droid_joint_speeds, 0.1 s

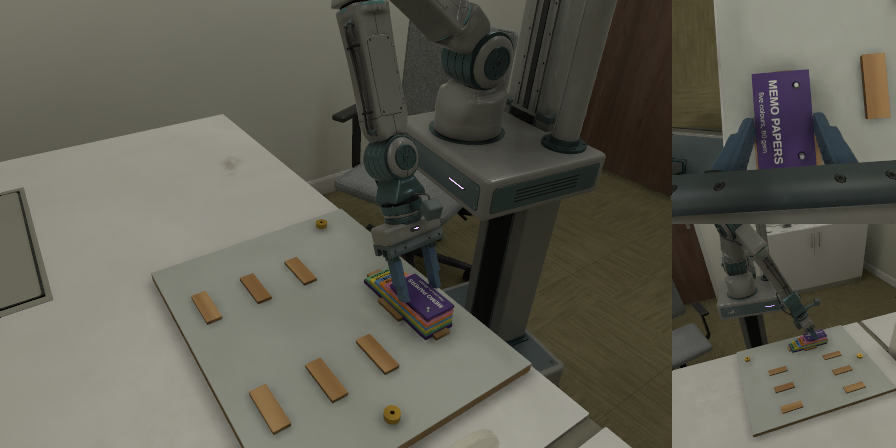R joints -6 47 33 128 16 2 93, 360 311 76, -6 42 -90, 99 16 0, 57. Torso joints 549. Base. Camera 754 865 645, -33 -77 -55, -92 40 0

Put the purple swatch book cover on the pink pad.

[0.00, 0.02, 0.00, 0.00, 0.00, -0.02, -0.01, 0.55, 0.000, 0.000, 0.000, 0.00]
